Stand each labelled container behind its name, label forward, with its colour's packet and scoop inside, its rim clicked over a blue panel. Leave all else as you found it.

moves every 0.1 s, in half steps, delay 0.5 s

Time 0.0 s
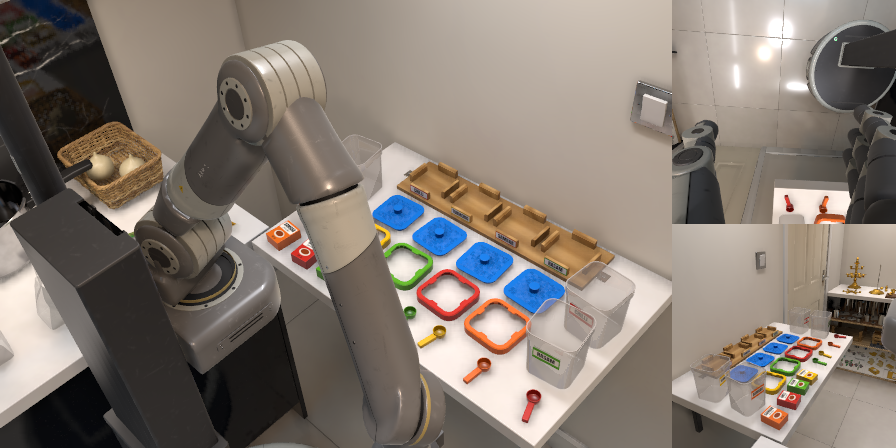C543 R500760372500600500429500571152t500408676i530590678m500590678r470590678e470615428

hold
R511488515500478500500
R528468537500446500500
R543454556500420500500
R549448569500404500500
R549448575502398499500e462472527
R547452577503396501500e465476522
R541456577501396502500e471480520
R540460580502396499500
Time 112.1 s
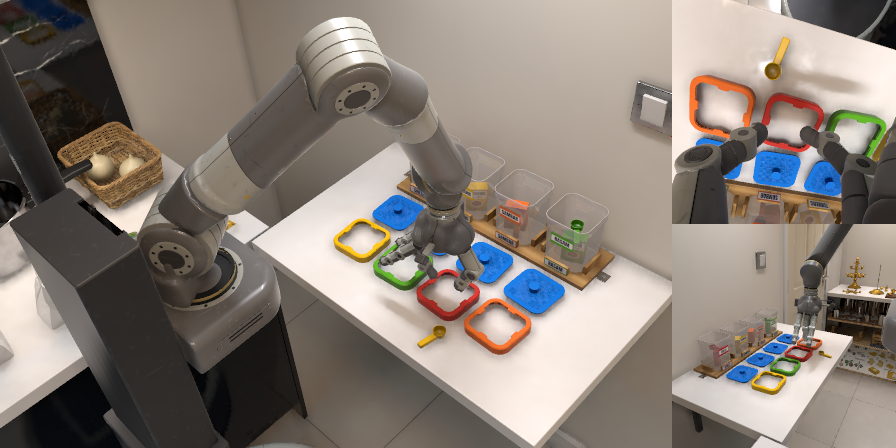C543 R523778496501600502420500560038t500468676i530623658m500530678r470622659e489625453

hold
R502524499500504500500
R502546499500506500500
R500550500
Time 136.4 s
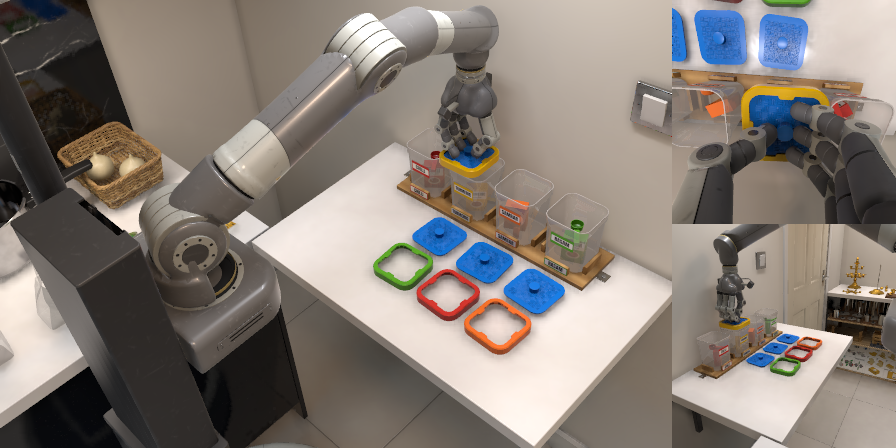C543 R547754577500600500429500571018t500480675i530516677m500521679r470514677e495649500

R503524501
R500524500
R500516500
R500512500
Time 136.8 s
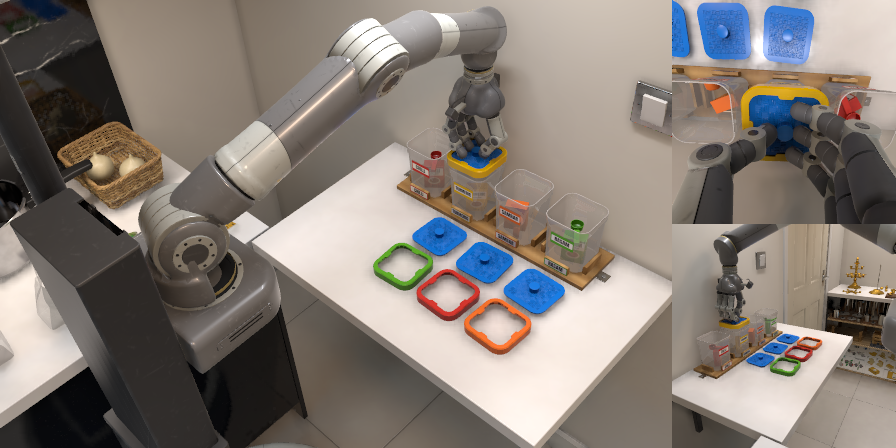C543 R549754577500600500430500571018t500480675i530516677m500521679r470513676e496651501

R500512500
R500508500
hold
hold
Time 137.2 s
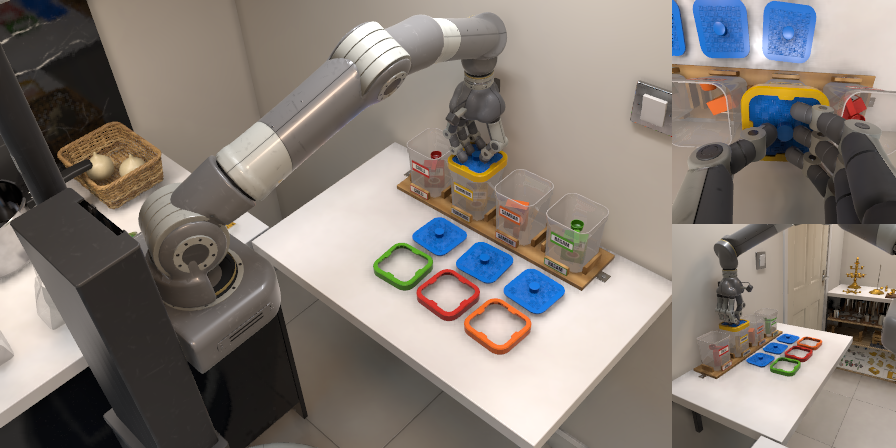C543 R550758578500600500430500571018t500480675i530516677m500521679r470513676e497653502

Rt500505499i500499500m500493498
Rt500502499m500498499
Rt500499500i500501500m500501500r500501500
Rt500498500i500503500m500502500r500503500
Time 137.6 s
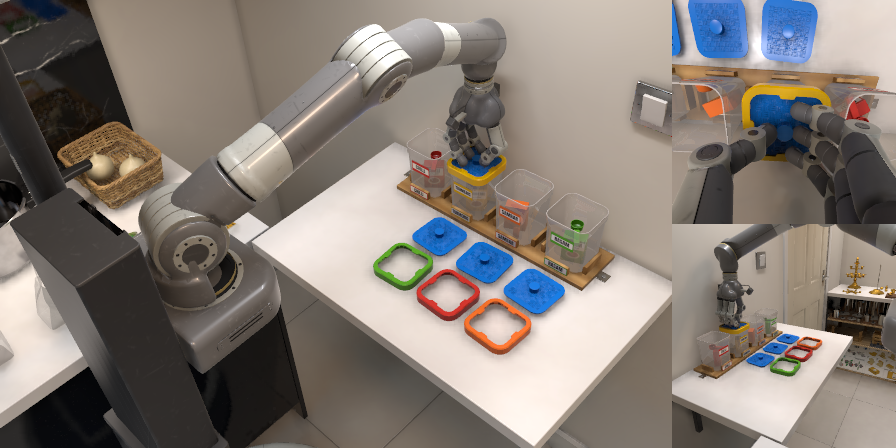C543 R550760578500600500430500571017t500480676i530516677m500520679r470513676e497654502

Rt500497500i500505500m500503500r500504500
Rt500496500i500505500m500504500r500505500
Rt500494500i500507501m500506500r500509501
Ri500506501r500508501
Ri500505501m500504499r500506501
Rr500504501
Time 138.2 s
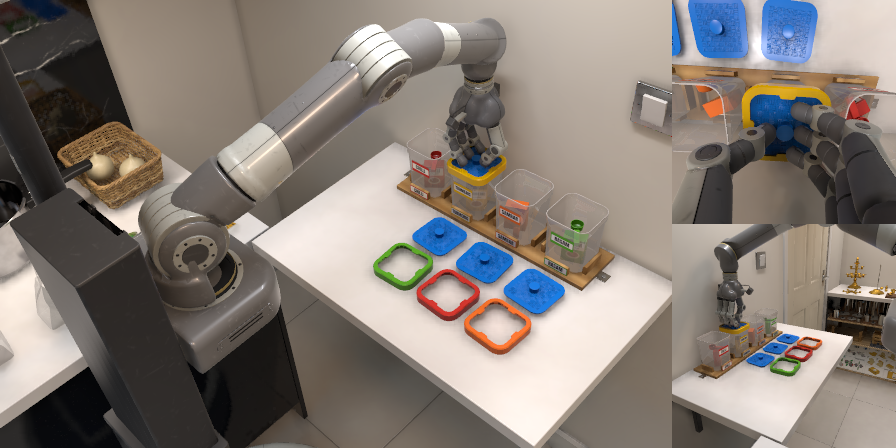C543 R550760578500600500430500571022t500478676i530518677m500523679r470516676e497654502

Rm500500499
R500488500m500499500
R500476500m500498500
R499480498
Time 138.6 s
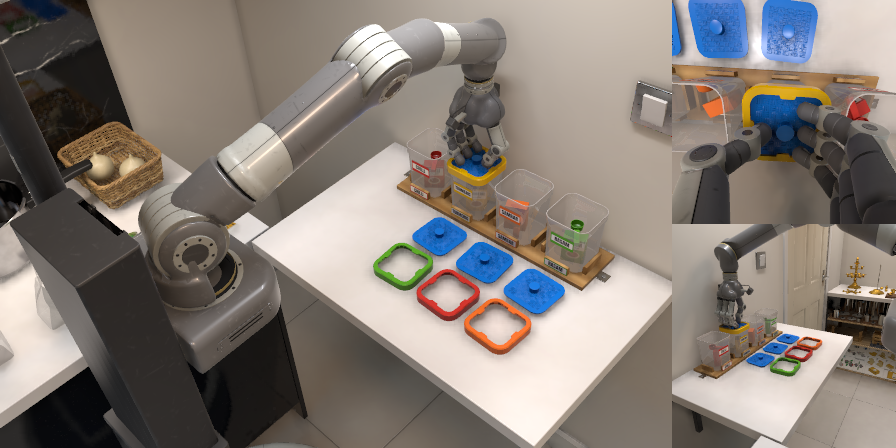C543 R550760578500600500430500571032t500472676i530525678m500528678r470524677e497654502

hold
R500500500
hold
Rt500495500i500505500m500504500r500504500
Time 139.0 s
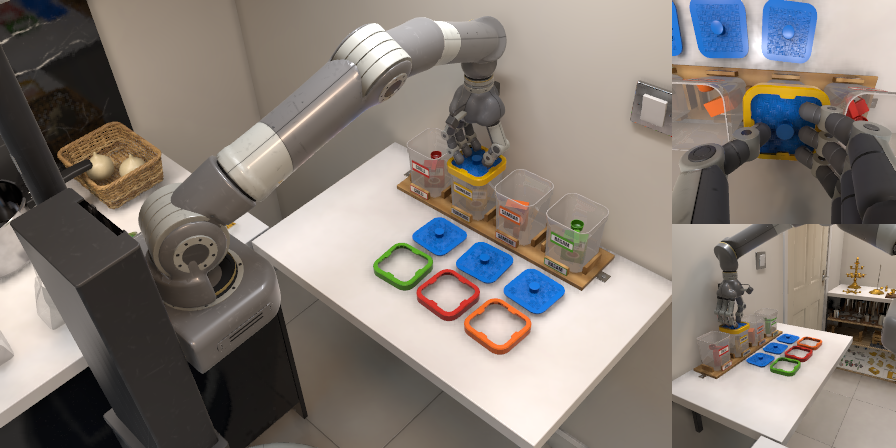C543 R550758578501600500430500571033t500472676i530526678m500528678r470526678e497652502

R496500501t500487500i500513500m500512500r500513500
R497498503t500480500i500521500m500520501r500520500
R497498503t500482500i500518500m500518500r500518500
R498502501
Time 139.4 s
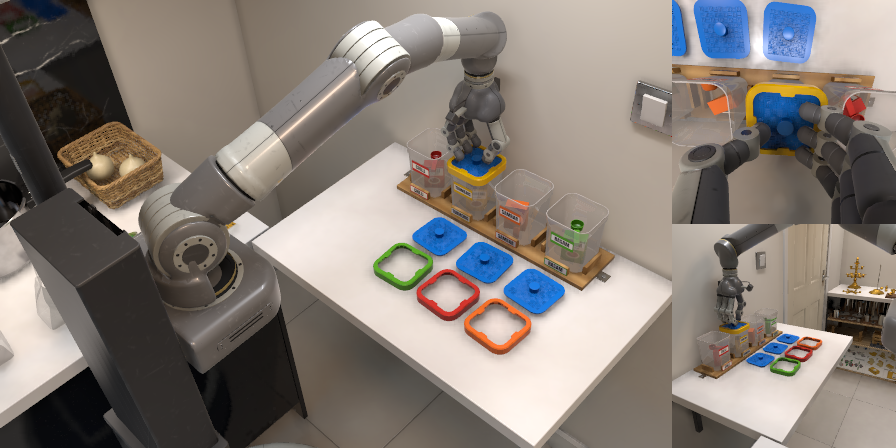C543 R550757578501600500430500571032t500472676i530526678m500527678r470526678e497652501

R499506498m500505500
R501506497t500497500
R500508500
R500510500
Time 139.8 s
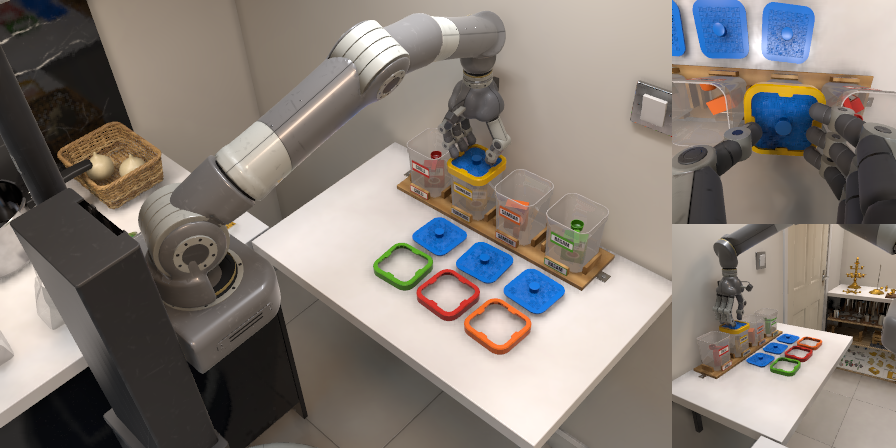C543 R549756578501600500430500571065t500455676i530544678m500544678r470544678e496652502

R500514500
R500518500
R500522500498500501500
R500532500r500501500
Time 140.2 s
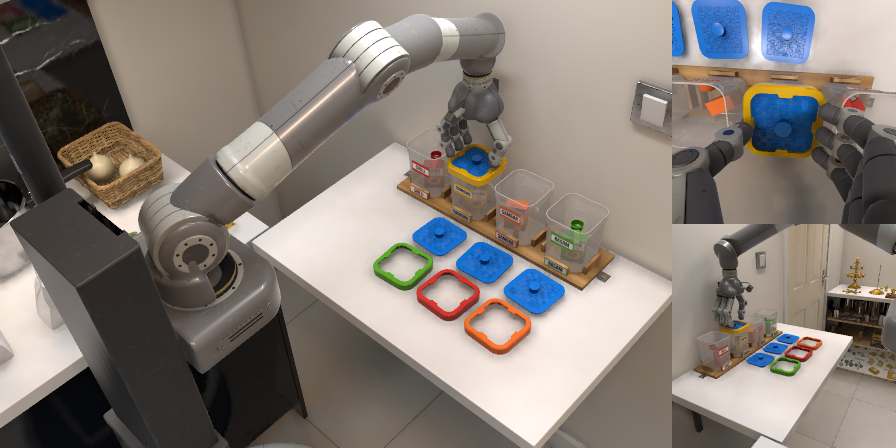C543 R549758578500600500430500571076t500450676i530548678m500549678r470548678e496652502

R500542500t500499500
R501548497i500501501
R499550498m500501501
R499546498i500502502r500502501
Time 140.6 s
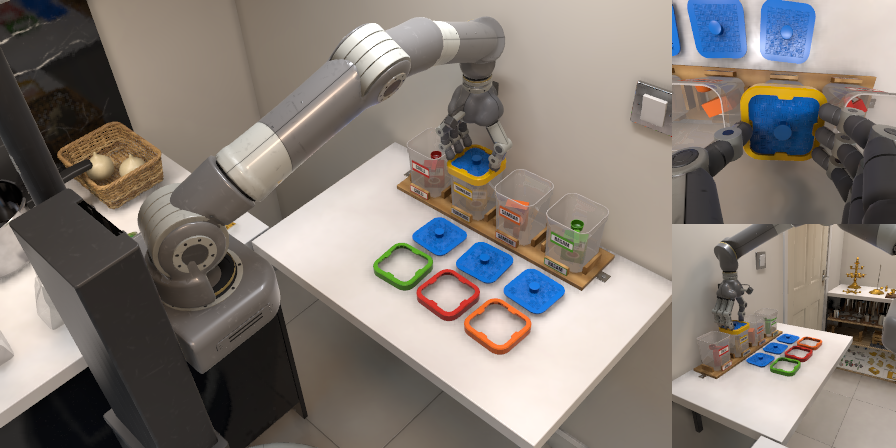C543 R549759578500600501430500571076t500449676i530548678m500549678r470548678e497654502

R499532498
R499514498
R497496499m500501501r500502501
R497480499i500502501r500502501e495488497
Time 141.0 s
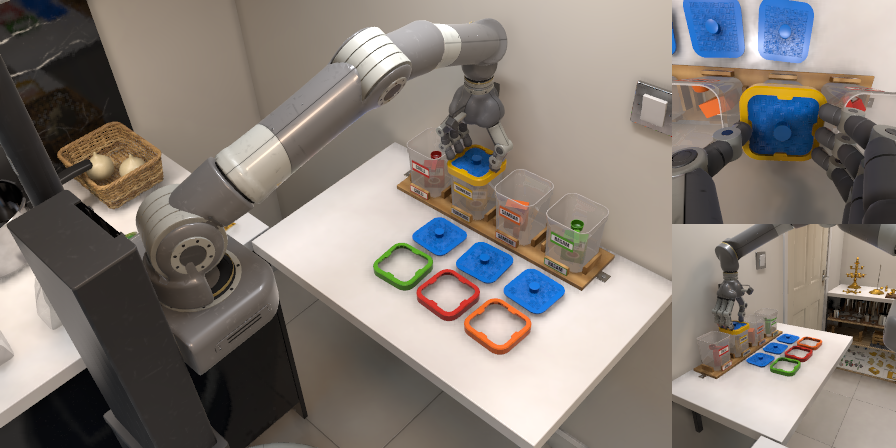C543 R549760578499600502430498571077t500449675i530548677m500549677r470548677e498655502

R498480501e496490495
Ri500499500m500499500r500499500e497494499
R500500500i500499499
hold
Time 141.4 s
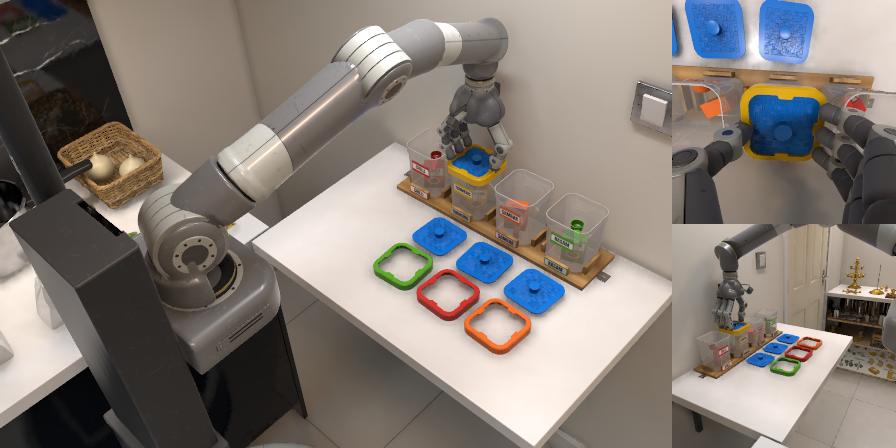C543 R549759578499600501430499571077t500449676i530549679m500550678r470549678e497654502

R499496498500498500500t500495500i500504500m500504500r500504500
R493480490500496500500t500487500i500513500m500513500r500513500
R481468479500490500500t500479500i500521500m500521500r500520500
R455484457500478500500t500475500i500524499m500524499r500525499
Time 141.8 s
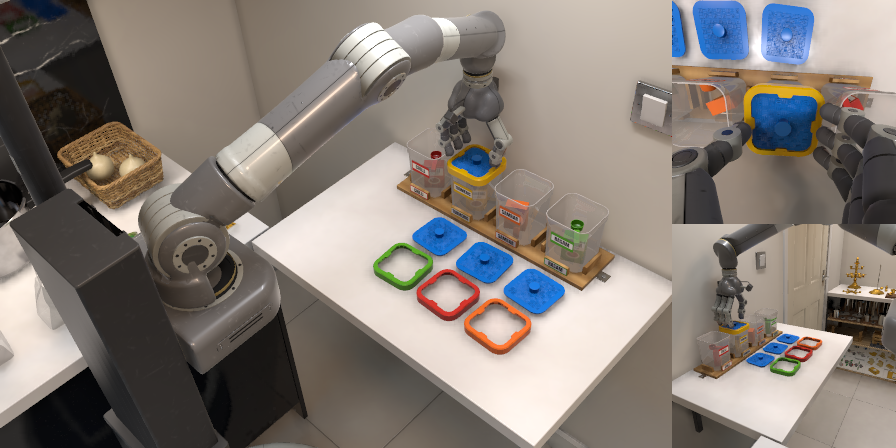C543 R549757578500600500430500571078t500448676i530550679m500550678r470550679e497653502

R433510435500468500500t500478500i500522499m500522499r500520499
R426532425501464502500r500514499
R426544425501464502500t500491500i500507500
R427554428501466502500t500495499
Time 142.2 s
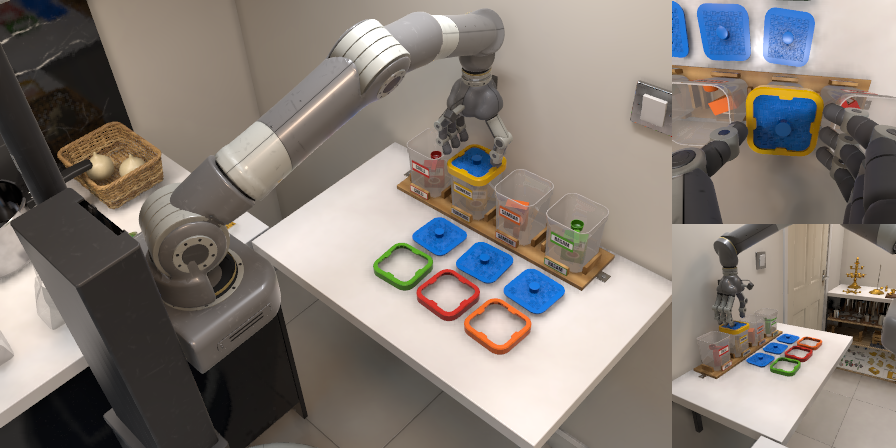C543 R547753576500600500427500568100t500438676i530561679m500561679r470562679e496648499

R427556428498466501500t500498499
R427558428498466501500
R430558430499466503500e504492472
R433558433501468502500t500499500e505498475
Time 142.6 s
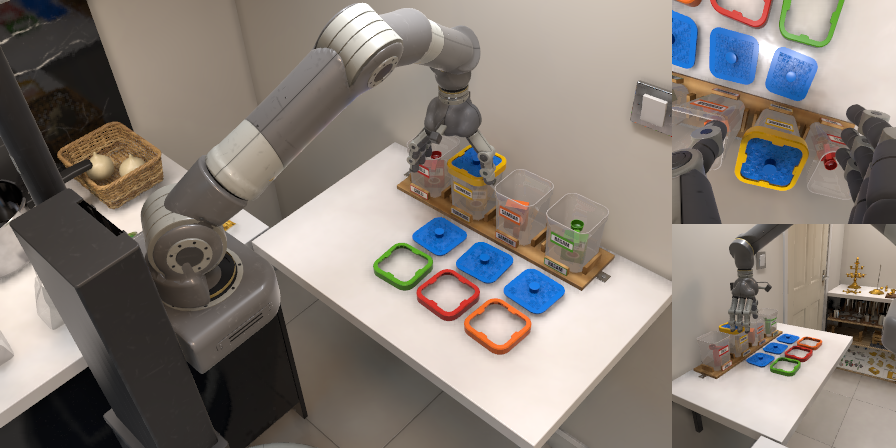C543 R531759560500600500412500547143t500416676i530583678m500583678r470583678e493636486

R438556438500470500500e502500487
R452546452500476500500e501502497
R468534470499486503500
R485518486499492503500
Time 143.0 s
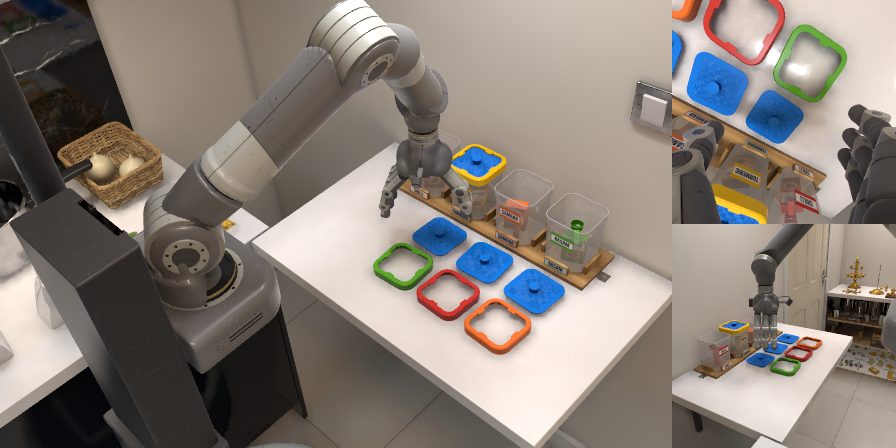C543 R517770547501600500403501525145t500415676i530584678m500583678r470583678e492632481

R496506495
hold
hold
hold
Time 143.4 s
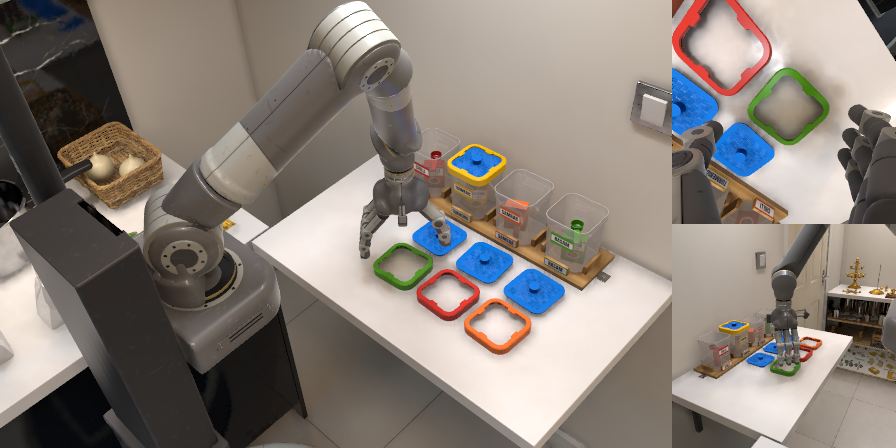C543 R504782534500600500400500504146t500414676i530584678m500583678r470583678e493632478

hold
R500520500
R502538499499502498500
R502548499
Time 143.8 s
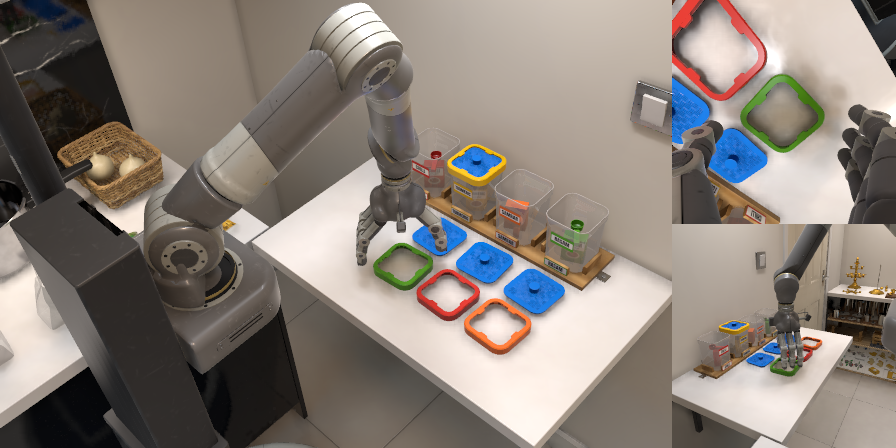C543 R504783533500600500400500502146t500414676i530584678m500583678r470583678e493633478

R500546500
R498534501
R501518502
R500508500
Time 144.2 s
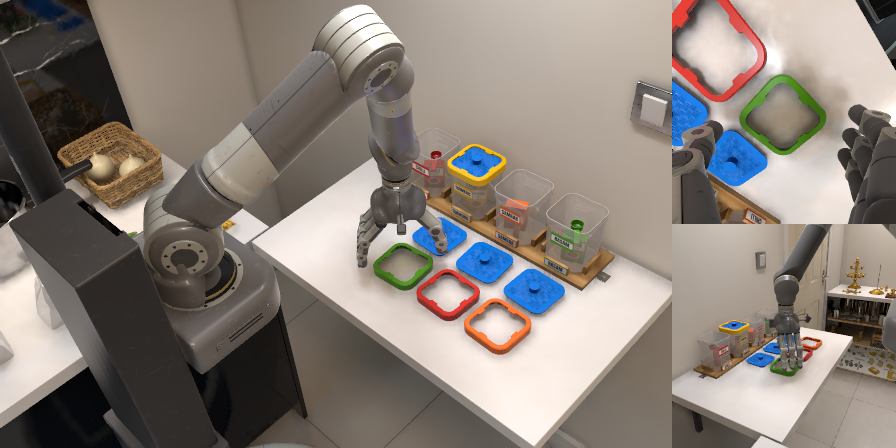C543 R504786533500600500400500503146t500414676i530584678m500583678r470583678e494634479

R499502498
hold
hold
Rt500505500i500496500m500496500r500496500
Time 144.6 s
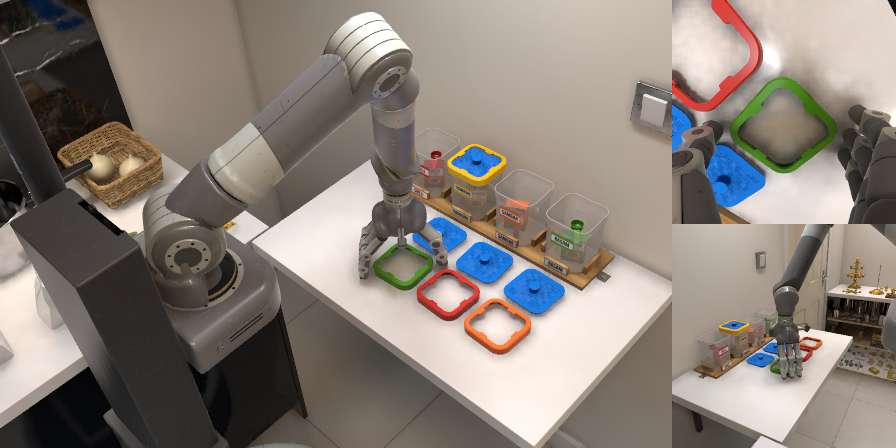C543 R504795534500600500400500503146t500414676i530584678m500583678r470583678e497640484

Rt500513500i500488500m500488500r500488500
Ri500488500m500488500r500488500
Rt500509500i500490500m500495500r500495500
Rt500496500i500496500m500501500r500496500
Rt500496501i500501500m500497501r500499500
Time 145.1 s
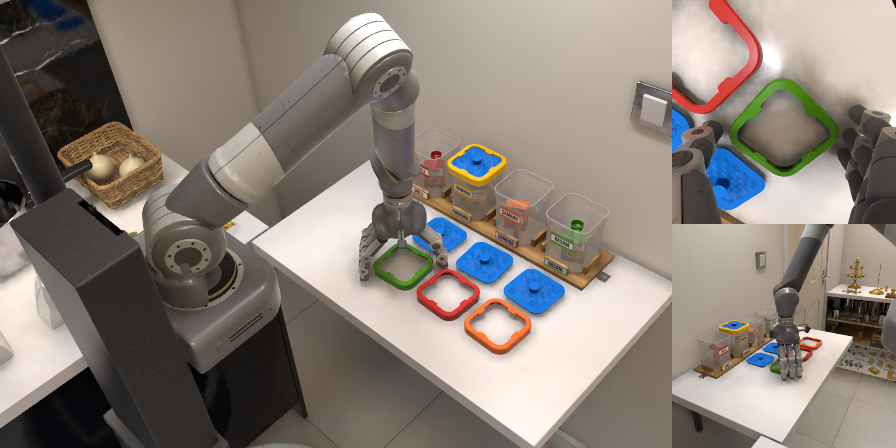C543 R504795533500600500400500503146t500414676i530584678m500583678r470583678e497640485

Rt500501502i500500501m500494501r500497501
Rt500512502i500494501m500489501r500492501
hold
Rt500511501i500494500m500491501r500494500
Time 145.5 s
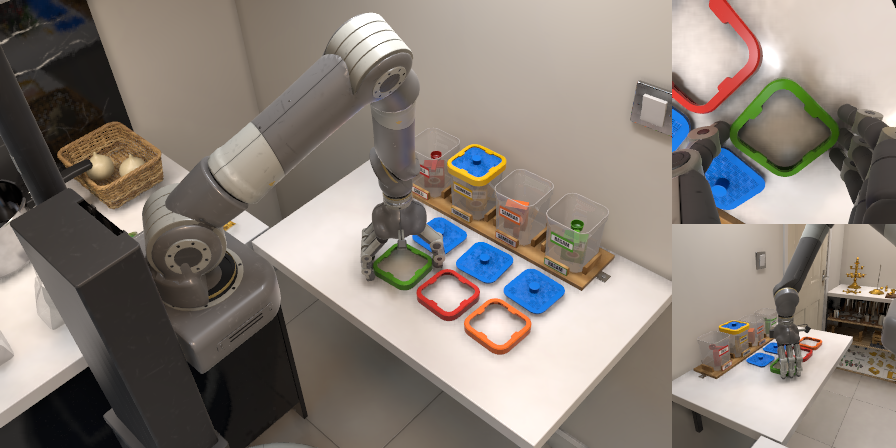C543 R504795533500600500400500503127t500424676i530570678m500575678r470572678e497640485

Rt500510501i500496500m500487501r500496500
Ri500496500m500486501r500497500
Rt500510501i500496500m500484501r500496500
Rm500486501
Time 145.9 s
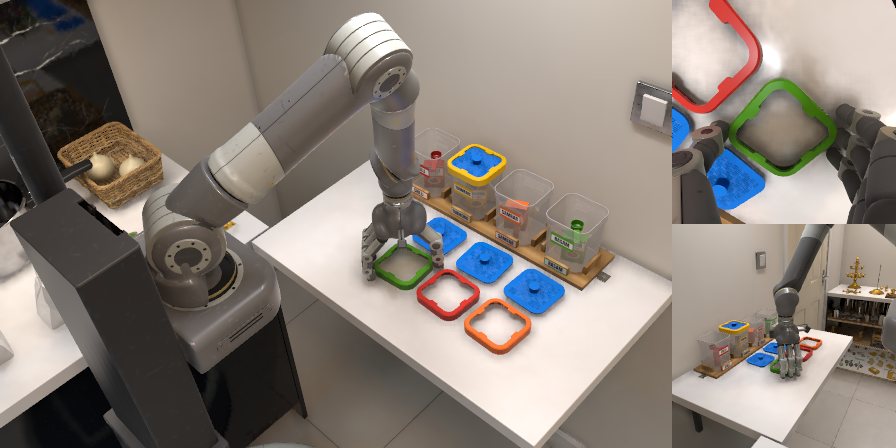C543 R504795533500600500400500503124t500425677i530566679m500572678r470565679e497640485

Rt500508501i500499500m500488501r500499500
R501496502t500505500i500501500m500490501r500503500
R507480508501502502500t500504500i500502500
R518464517t500503500i500503499m500491501
R545462538499506504500t500503500i500502499
R569466560499512509500t500503500m500492501r500501499
R581474571499514511500
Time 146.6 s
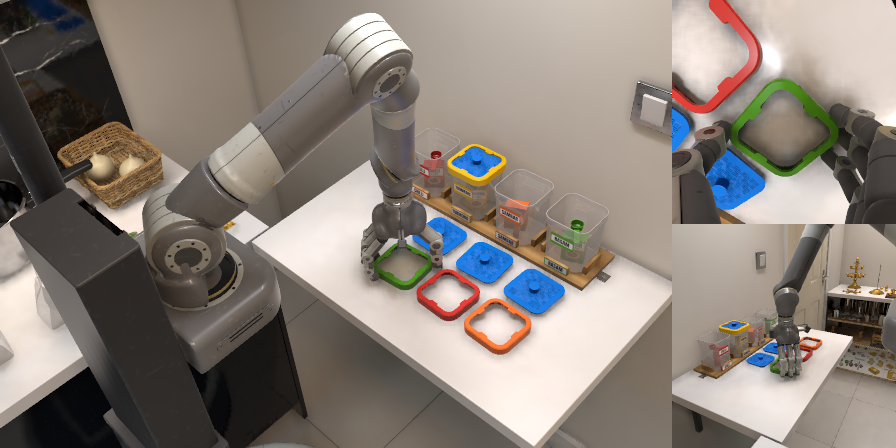C543 R504795533500600500400500503124t500425677i530562679m500572677r470560679e497640485

R578482570501512510500t500503501m500493501r500501500
R559496555500508506500i500501500
R540510536501506502500r500501500
R518510517
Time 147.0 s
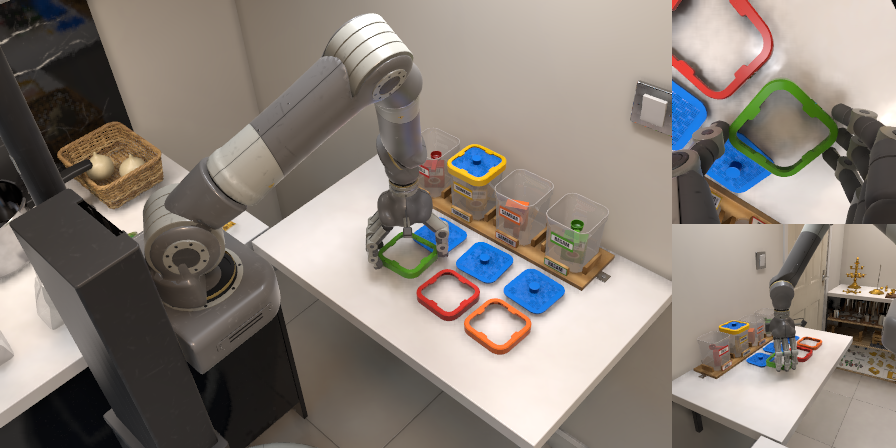C543 R509789538499600500400499506125t500423676i530564678m500572677r470563679e498640482

R505504503500502500500
hold
hold
R498514501
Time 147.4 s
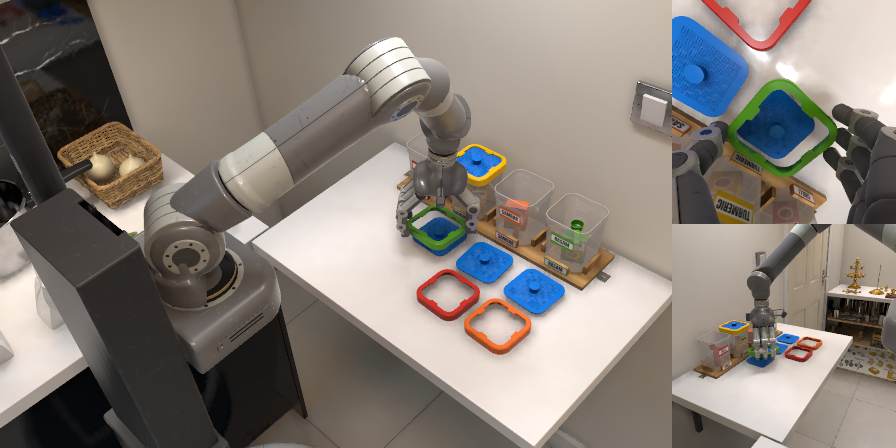C543 R525785552491600500402491515125t500422675i530564678m500571678r470564678e503650484

R496528499501500502500
R496528501
R498520501e508518500
R490510501
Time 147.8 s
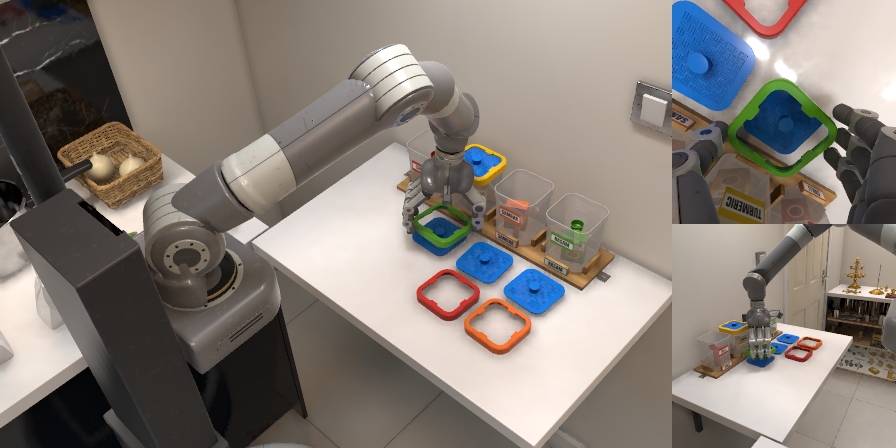C543 R527786554490600500402490517125t500422676i530565678m500571678r470564678e504653485

R483504499
R485504500500498494500
R494510500499500490500
R498512501498500488500
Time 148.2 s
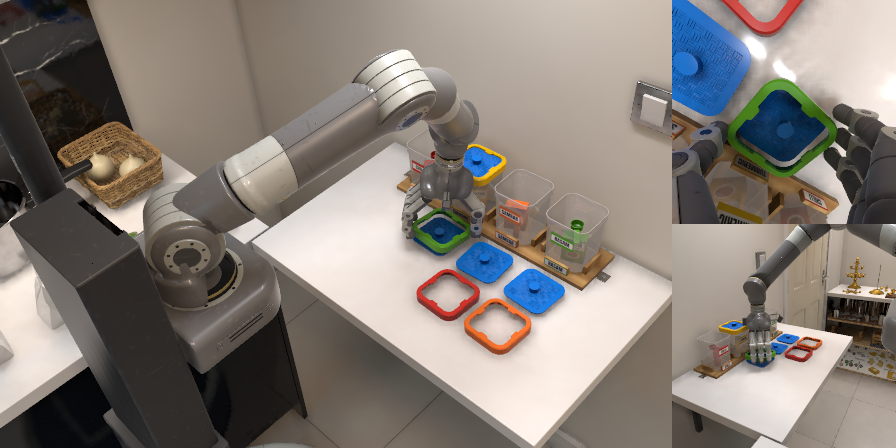C543 R527791555489599500402489517125t500422676i530565678m500571678r470564678e506657486

R500510500500500487500
hold
hold
R500500500
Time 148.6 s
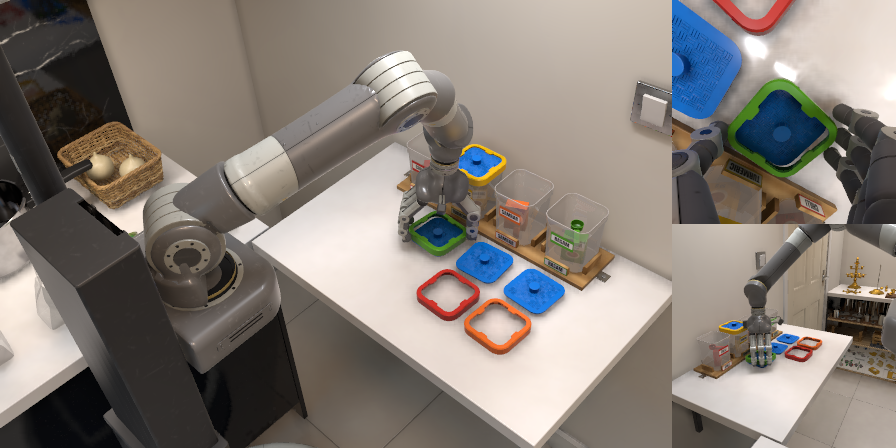C543 R524793555492600500402492516125t500422676i530565678m500571678r470564678e505656488

hold
Rt500503500m500496500
Rt500501500m500499500
Rt500499500i500501500m500501500r500501500
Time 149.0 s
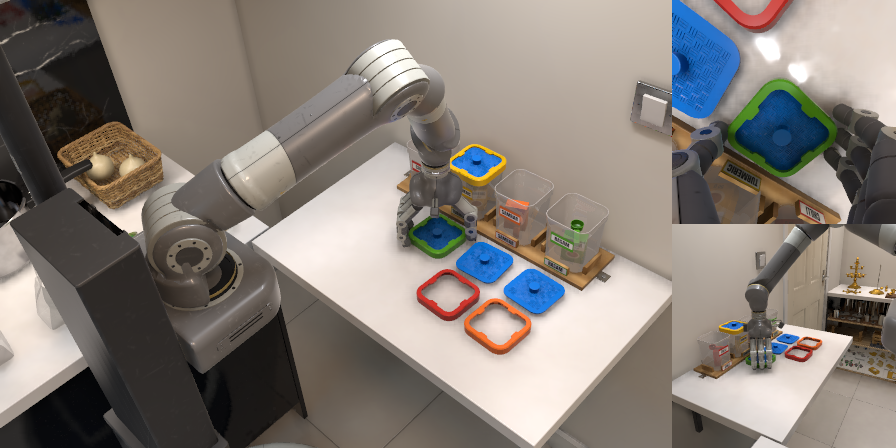C543 R524795555499600500401499516125t500422676i530565678m500571678r470564678e503654490

Rt500498500i500503500m500502500r500503500
Rt500496500i500504500m500503500r500504500
Rt500495500i500505500m500504500r500505500
Rt500492500i500514500m500510500r500515500
